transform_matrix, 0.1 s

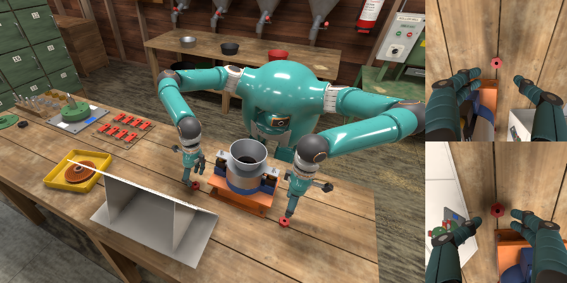R 566 -176 72, -1 0 -100, -100 0 1, 49, tips 0 -34 145, 12 33 147, -12 33 146. L 561 174 122, 0 1 -100, 100 0 0, 57, tips 0 40 146, 12 -34 147, -12 -34 147. Base. Camera 1025 134 726, -68 -34 -66, -44 90 -1
right matrix: 0.003 -1.000 -0.006 0.566 -1.000 -0.003 -0.004 -0.176 0.004 0.006 -1.000 0.072; gripper: 0.049; thumb: 0.000 -0.034 0.145; index: 0.012 0.033 0.147; middle: -0.012 0.033 0.146
left matrix: 0.002 1.000 0.003 0.561 1.000 -0.002 0.006 0.174 0.006 0.003 -1.000 0.122; gripper: 0.057; thumb: 0.000 0.040 0.146; index: 0.012 -0.034 0.147; middle: -0.012 -0.034 0.147
base: 0.000 0.000 0.000

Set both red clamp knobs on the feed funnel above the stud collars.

right matrix: 0.003 -1.000 -0.006 0.566 -1.000 -0.003 -0.004 -0.176 0.004 0.006 -1.000 0.063; gripper: 0.050; index: 0.012 0.034 0.147
left matrix: 0.001 1.000 0.007 0.565 1.000 -0.002 0.004 0.173 0.004 0.007 -1.000 0.084; gripper: 0.050; thumb: 0.000 0.037 0.146; index: 0.012 -0.033 0.147; middle: -0.012 -0.033 0.147
